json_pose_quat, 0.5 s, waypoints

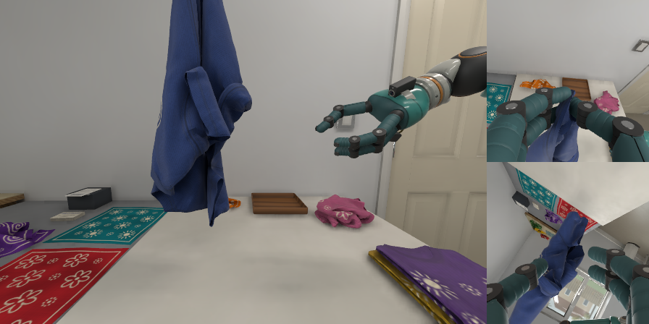R 528 -167 1109, 7 89 -44, -81 -20 -55, 44, tips 0 -31 146, 12 30 147, -12 30 147. L 528 71 1424, 82 -16 -55, -8 -98 17, 0, tips 0 5 142, 12 -5 144, -12 -6 145. Base. Head 0 8. Camera 201 0 1105, 99 0 -14, 0 -100 0
{"right": {"position": [0.528, -0.167, 1.109], "rotation": [0.484, -0.745, 0.406, 0.214], "gripper": 0.044, "thumb": [0.000, -0.031, 0.146], "index": [0.012, 0.030, 0.147], "middle": [-0.012, 0.030, 0.147]}, "left": {"position": [0.528, 0.071, 1.424], "rotation": [0.094, 0.880, 0.001, 0.465], "gripper": 0.000, "thumb": [0.000, 0.005, 0.142], "index": [0.012, -0.005, 0.144], "middle": [-0.012, -0.006, 0.145]}, "base": [0.000, 0.000, 0.000], "head": [0.001, 0.138]}

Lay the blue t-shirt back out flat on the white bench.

{"right": {"position": [0.533, -0.100, 1.137], "rotation": [0.445, -0.575, 0.566, 0.389], "gripper": 0.047, "thumb": [0.000, -0.033, 0.146], "index": [0.012, 0.032, 0.147], "middle": [-0.012, 0.032, 0.147]}, "left": {"position": [0.528, 0.070, 1.424], "thumb": [0.000, -0.014, 0.131], "index": [0.012, 0.010, 0.136], "middle": [-0.012, 0.011, 0.136]}}
